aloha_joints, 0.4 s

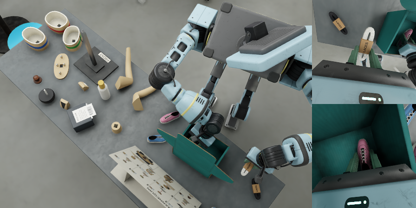R joints 138 11 -108 96 -105 88 -79, 568 -59 29, 35 -29 -89, -29 -94 19, 33. L joints 141 41 -91 89 108 -92 38, 576 205 156, -4 -18 -98, -19 -96 18, 31. Torso joints 219. Base. Camera 1027 2 1456, -37 -20 -91, -44 90 -2
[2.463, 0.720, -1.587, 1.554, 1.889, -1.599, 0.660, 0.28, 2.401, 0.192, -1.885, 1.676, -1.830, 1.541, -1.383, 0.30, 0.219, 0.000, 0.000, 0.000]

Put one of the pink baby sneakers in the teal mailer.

[2.463, 0.720, -1.587, 1.554, 1.889, -1.599, 0.660, 0.19, 2.399, 0.191, -1.887, 1.679, -1.832, 1.540, -1.379, 0.21, 0.219, 0.000, 0.000, 0.000]
